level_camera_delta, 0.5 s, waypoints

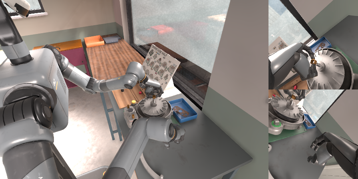R 118 573 389, 0 100 -2, 71 1 71, 30, tips 17 24 124, 26 70 125, 6 70 125, -13 40 67. L 74 539 671, -2 100 0, -93 -2 -36, 6, tips 17 -29 108, 25 -60 109, 6 -44 67, -13 -41 60. Base. Camera 702, -5 58 82, 100 8 0

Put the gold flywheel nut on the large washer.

R500500500500500500501t500500500i500500500m500500500r500500500 L500506500500500500496t501498499i500503499m500500500r500500500 B500500500
